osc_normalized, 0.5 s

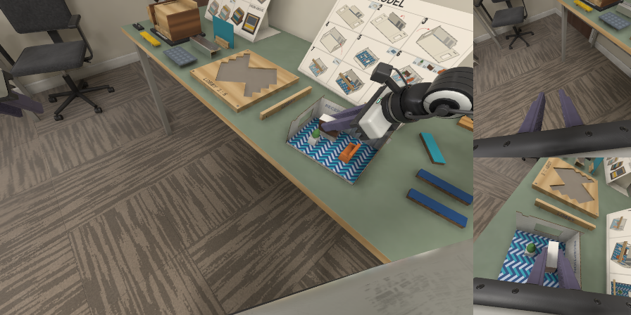R 498 -380 59, 64 16 -75, 50 -83 25, 21. L 648 338 140, 64 2 -77, 3 -100 0, 32. Base. Camera 144 -20 450, 61 -17 -78, -26 -96 0

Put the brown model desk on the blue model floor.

[-0.002, -0.005, -0.074, -0.014, 0.003, 0.000, 0.99, 0.000, 0.000, 0.000, 0.000, 0.000, 0.000, 0.50, 0.000, 0.000, 0.000]
